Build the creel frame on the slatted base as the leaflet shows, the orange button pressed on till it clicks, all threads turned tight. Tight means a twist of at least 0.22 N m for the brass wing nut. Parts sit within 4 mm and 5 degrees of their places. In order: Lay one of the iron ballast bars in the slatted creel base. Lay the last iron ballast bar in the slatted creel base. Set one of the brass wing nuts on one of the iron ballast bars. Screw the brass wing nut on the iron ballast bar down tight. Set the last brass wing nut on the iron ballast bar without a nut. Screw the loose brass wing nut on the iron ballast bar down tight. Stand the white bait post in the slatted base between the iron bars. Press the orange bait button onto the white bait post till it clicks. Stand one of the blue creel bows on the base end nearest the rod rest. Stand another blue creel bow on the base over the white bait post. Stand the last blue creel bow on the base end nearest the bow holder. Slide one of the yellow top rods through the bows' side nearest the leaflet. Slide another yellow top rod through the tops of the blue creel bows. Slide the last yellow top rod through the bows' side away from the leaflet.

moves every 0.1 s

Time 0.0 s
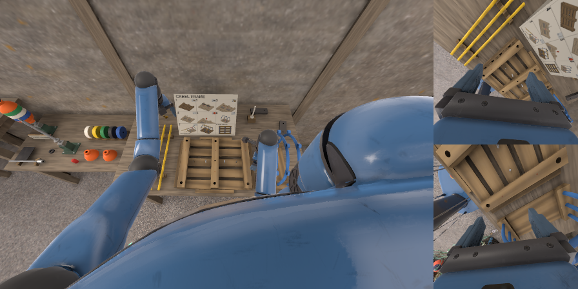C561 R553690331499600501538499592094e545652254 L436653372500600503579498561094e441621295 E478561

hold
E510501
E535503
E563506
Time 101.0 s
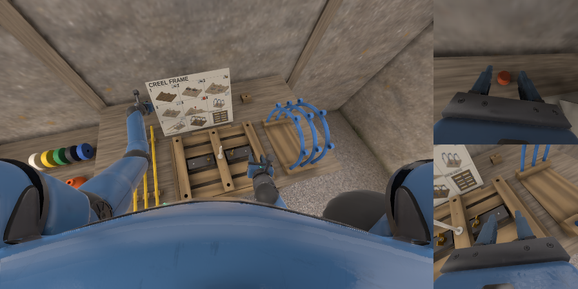C563 R546664319508558581600499491040e580635201 L398687421501558582600500499055e426632301 E500563

L500513508500500500460
L500504503500499500460
L500501500
hold
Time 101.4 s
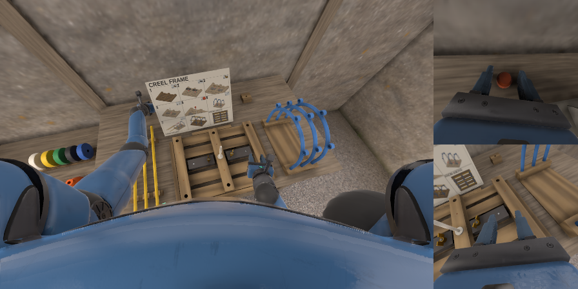C563 R546664319508558581600499491040e580635201 L399691424500557582600500500045e425628306 E500563

L500499500500500500460
L500499500500501500468
hold
hold
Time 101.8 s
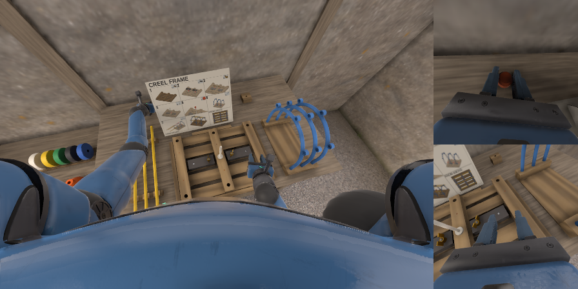C563 R546664319508558581600499491040e580635201 L399691423501557582600500499031e425628306 E500563

hold
hold
L500486500
L499474498
L497474487500499500500
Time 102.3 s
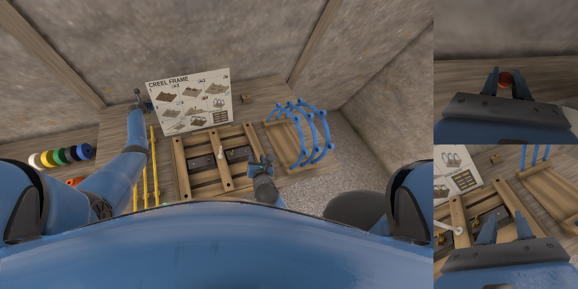C563 R547664319508558581600499491040e580635201 L399686423501557582600500499031e426631303 E500563

L495478474
L494484459501498500500
L495489449501497500500
L498490443501497501500
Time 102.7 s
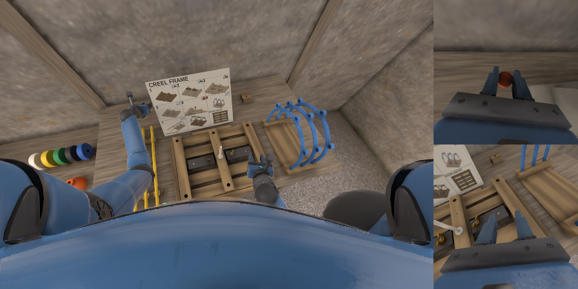C563 R546664319508558581600499491040e580635201 L396678409498557582600500502031e430642285 E500563

L501488443501498501500
L508487448500499500500
L516488454500499500500
L524490461500500501500
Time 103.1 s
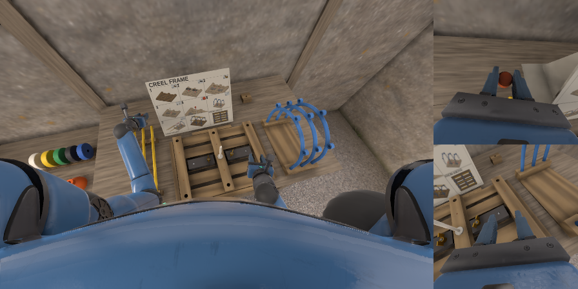C563 R546664319508558581600499491040e580635201 L399672383495557582600501505031e438650264 E500563

L531492468500502500500
L538494473499505500500
L544495477499506500500
L551498481500508499500
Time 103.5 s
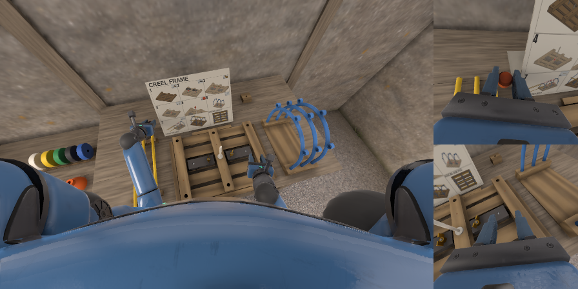C563 R546664319508558581600499491040e580635201 L415668370499557582600502500031e446652250 E500563

L556501484500510499500
L558502483500511499500
L558502482500511499500
L549501483500510498500
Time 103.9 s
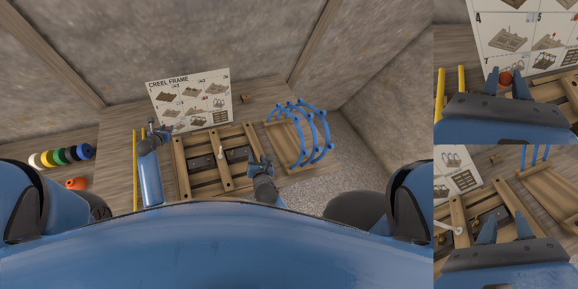C563 R546664319508558581600499491040e580635201 L440669362512558581599501485031e449652238 E500563

L537501485500508499500
L520501492
L506500498
hold
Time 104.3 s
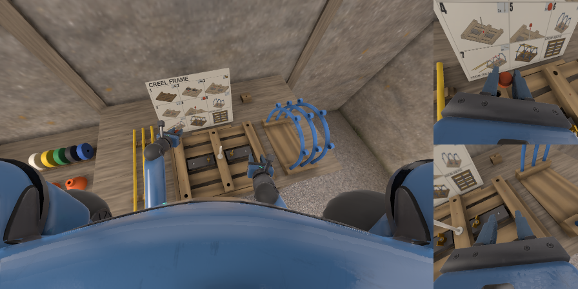C563 R546664319508558581600499491040e580635201 L450669358518557580598500478031e448651233 E500563

hold
L500500500
hold
R500496500e500496500 L500496500e500496500
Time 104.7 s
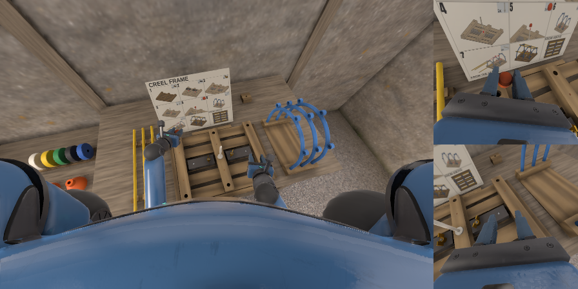C563 R546664319508558581600499491040e580635201 L450669358518557580598500478031e448651233 E500563

R500488500e500489500 L500489500e500489500
R500481500e500482500 L500481500e500483501
R500476500e499480500 L500476500e500480501
R500475500e499480500 L500475500e500480501
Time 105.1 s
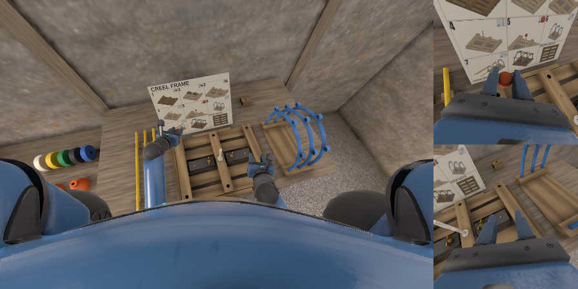C563 R546663319508558581600499491040e580636201 L450668358518557580598500478031e448652233 E500563

R500479500e500480500 L500479500e500480501
R500480500e500480500 L500480500e500480500
R500480500e500480500 L500480500e500480500
R500480500e500480500 L500480500e500480500
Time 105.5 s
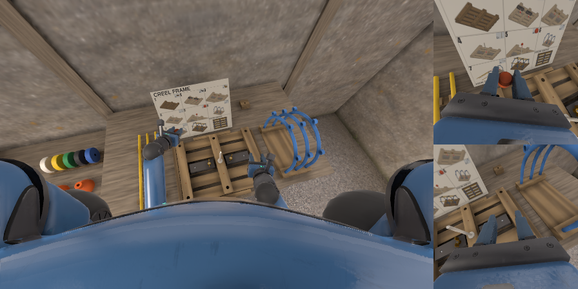C563 R546663319508558581600499491040e580636201 L450667358518557580598500478031e448652233 E500563

R500480500e500480500 L500480500e500480500
R500482500e500480500 L500482500e500480500
R500488500e500480499 L500488500e500481499
R500495500
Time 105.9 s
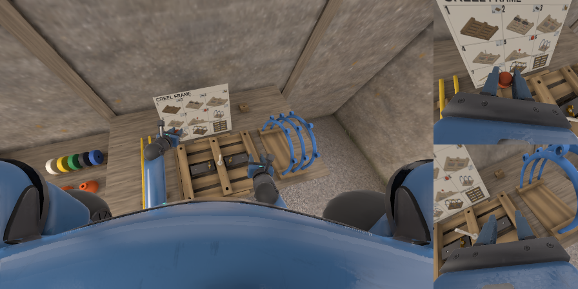C563 R546665319508558581600499491040e580636201 L450669358518557580598500478031e448652233 E500563

hold
L500499500
hold
hold
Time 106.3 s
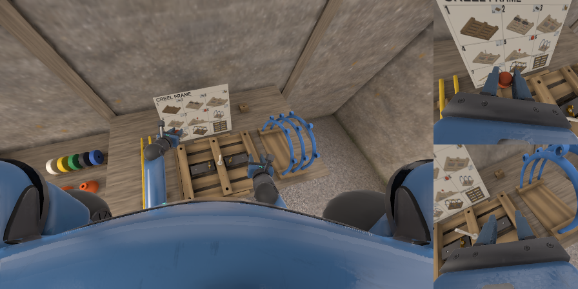C563 R546664319508558581600499491040e580635201 L450669358518557580598500478031e448651233 E500563

B499500499
B493497493
B482493484
B469489474
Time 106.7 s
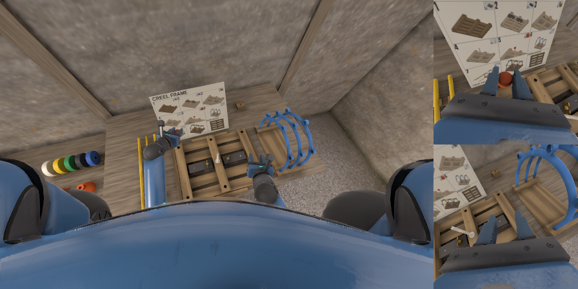C563 R547665318508558581600499491040e581635201 L451670357518558580598500478031e449651232 E500563

B459486465
L502495493501500500500 B453483459
B450482456
B450483456
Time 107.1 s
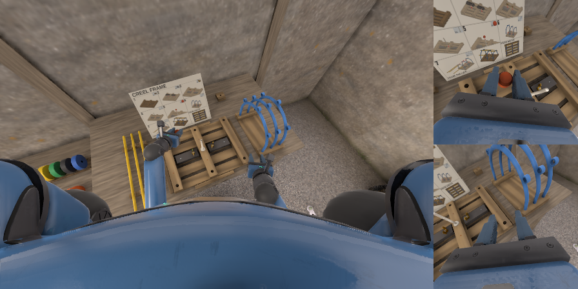C563 R546664319508558581600499491040e579635202 L450669358518557580598500478031e448651234 E500563

B454485460
B462487466
B472490474
B483494483
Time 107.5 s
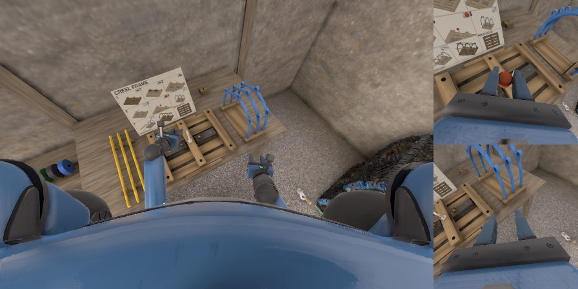C563 R546664319508557582600499491040e579635204 L450668358518557580598500478031e448651235 E500563

L499502504 B494497493
hold
hold
hold
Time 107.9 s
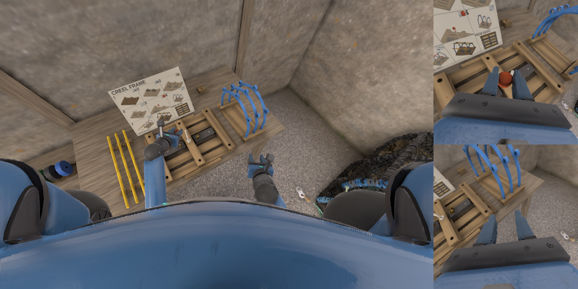C563 R547665318508558581600499491040e580635200 L451669357518557580598500478031e449651232 E500563

hold
hold
hold
hold
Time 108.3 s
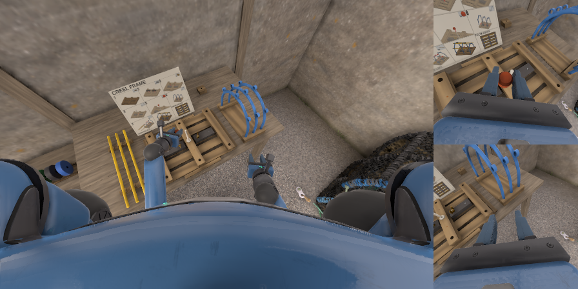C563 R546664319508558581600499491040e580635202 L450669358518557580598500478031e448651234 E500563

hold
hold
L510507503500502500500
L518512504500504500500
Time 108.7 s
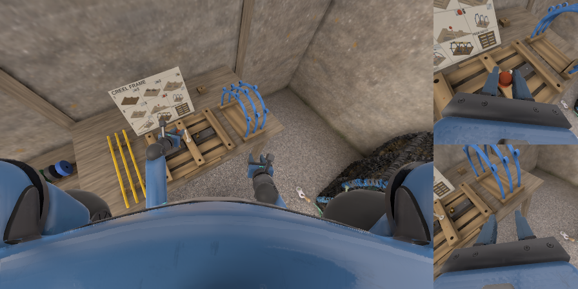C563 R547664319508558581600499491040e580635201 L453671359520557580597500476031e448651233 E500563

L514509503500504500500
L506504502
L502502500
hold
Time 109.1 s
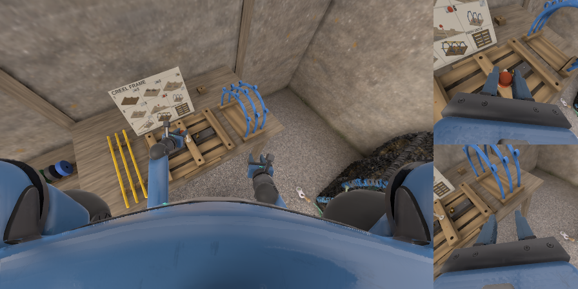C563 R546664319508558581600499491040e580635201 L456673359522557579596500474031e448651234 E500563

hold
L500499500
hold
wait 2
L503500509
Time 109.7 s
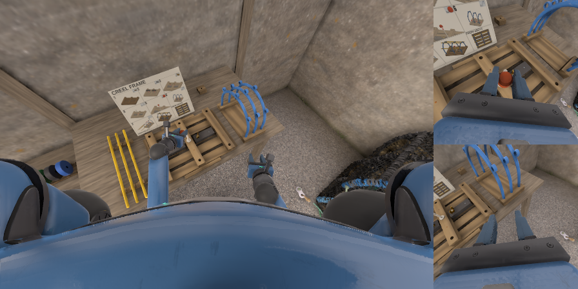C563 R546664319508558581600499491040e580635201 L456673360522557579596500474031e448651234 E500563

L506500518499500501500
L506502518
L505506514
L502510507
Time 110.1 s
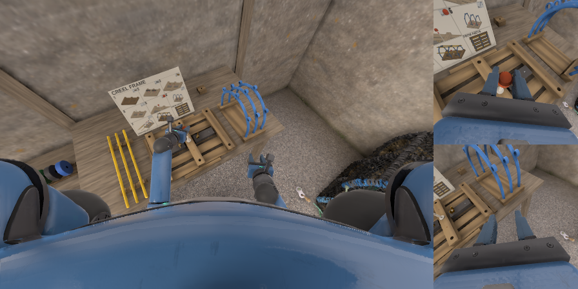C563 R546664319508558581600499491040e580635201 L458674367521558578596500474031e447652241 E500563

L500511501
L500507499
hold
L500500501
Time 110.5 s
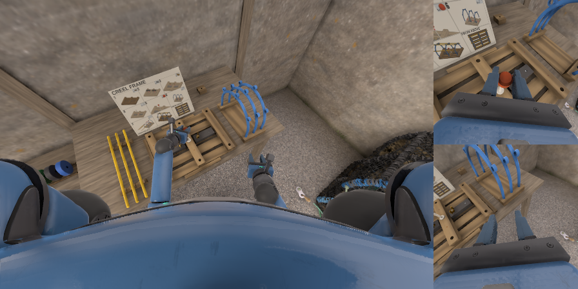C563 R546664319508558581600499491040e580635201 L459678367521558578596500474031e447652242 E500563

hold
hold
hold
L500499499
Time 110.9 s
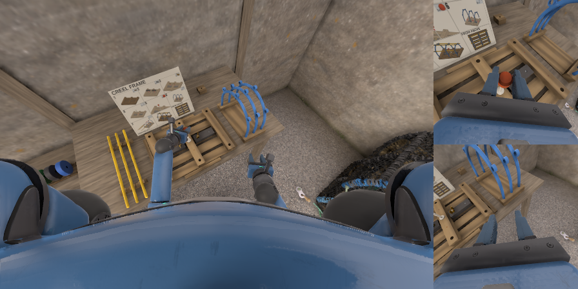C563 R546664319508558581600499491040e580635201 L459678367521558578596500474031e447652242 E500563

L500499499
hold
hold
L500504500
L500508500
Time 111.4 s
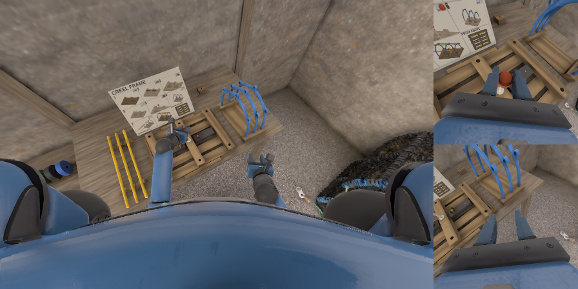C563 R546664319508558581600499491040e580635201 L459678367521558578596500474031e447652241 E500563

L500510500
L500511499
L500515498
L500519499
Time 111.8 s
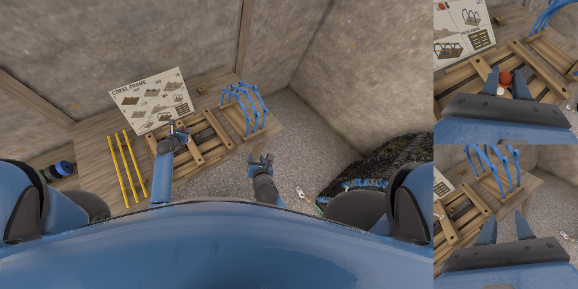C563 R546664319508557581600499491040e580635202 L458680368521556580596501474031e447652242 E500563

L500519500497501500500
L500516500
L499509499
L500501499
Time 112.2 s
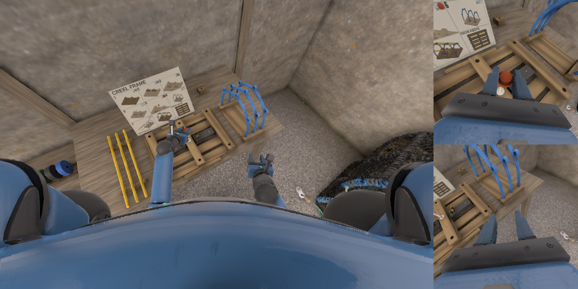C563 R546664319508557581600499491040e580635202 L458680368522556580596500473031e447652241 E500563

L500493500
L500486500
L500487499
hold
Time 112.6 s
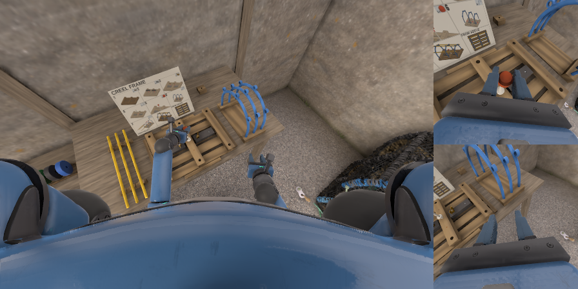C563 R546664319508558581600499491040e580635201 L459676367522558579596500473031e447652241 E500563

L500498499
L500499500499500500500
hold
hold
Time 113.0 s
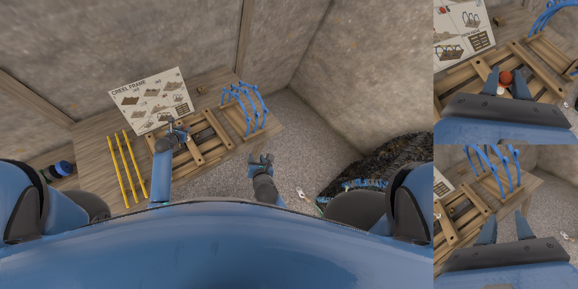C563 R546664319508558581600499491040e580635201 L459676367522558578596500473031e447652242 E500563

hold
hold
hold
L500500499
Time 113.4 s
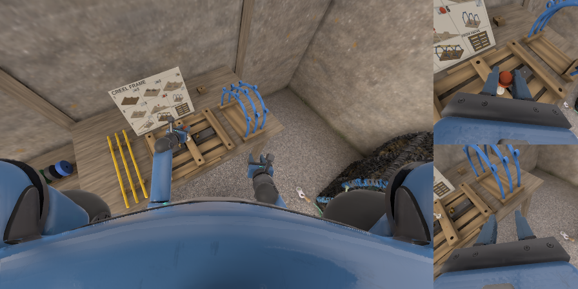C563 R546664319508558581600499491040e580635201 L459676367522558579596500473031e447652242 E500563

L500502499
L500507499
L500511499
L500512499
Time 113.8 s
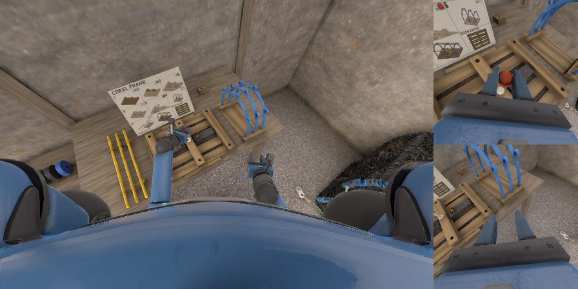C563 R546664319508558581600499491040e580635201 L459679367522558579596500473031e447652241 E500563

L500509499499500500523
hold
hold
hold
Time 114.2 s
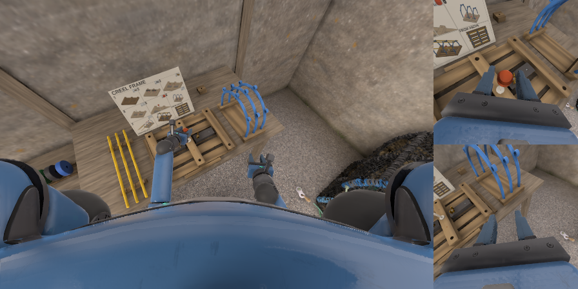C563 R546664319508558581600499491040e580635201 L459681367522558578596500473053e447652241 E500563

hold
hold
hold
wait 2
R487509504501494500500 L499486496
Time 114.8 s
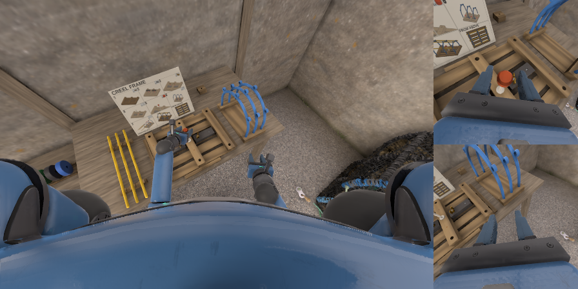C563 R546664319508558581600499491040e580635201 L459681367522558578596500473054e447652241 E500563

R472519509502487500500 L499473493501502503488
R462525511503482500500 L506473498502510512500
R456528511503480501500 L515479506503519522500
R454530510504480501500 L524484514505527530500
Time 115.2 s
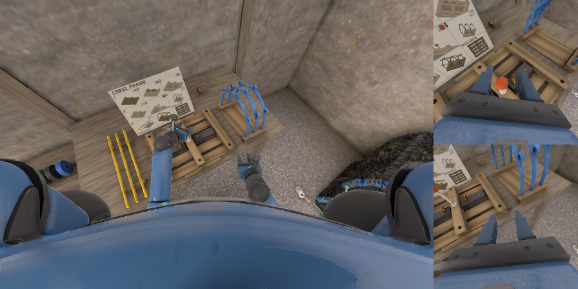C563 R531675324488554583599499515040e580639207 L462670367523560577589518459054e447652244 E500563

R455529509505481502500 L530488520507532536500
R455528508505482503500 L533488521507534538500
R457526507506484503500 L535486518508535538500
R463521505506486503500 L536484516509536537500
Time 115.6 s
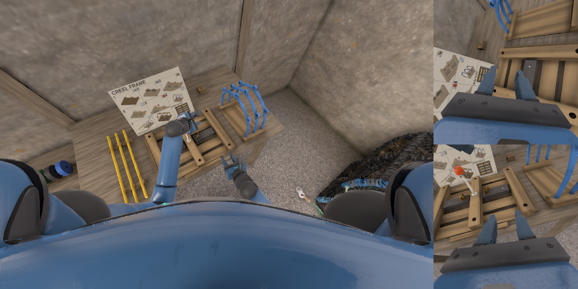C563 R512687327465547581592500540040e577643215 L476664375525566571535563430042e449652258 E500563

R471516503505489503500 L536482514508536537500
R484509502 L537480513509536537500
L539479511509536536500
R499500499500499500500 L540476509509536536500
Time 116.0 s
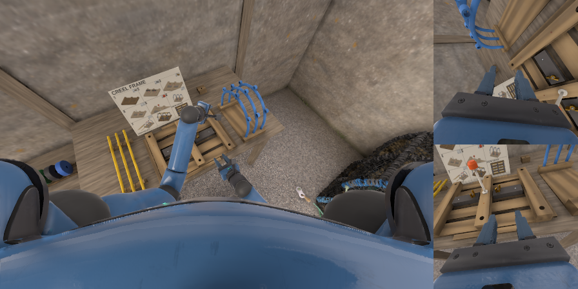C563 R504692328456542579587500549040e575645219 L493656381524570567458570442042e455648273 E500563

L541475507510537536500
L538477506509536536500
L535480506508535537500
L532484506508534538500
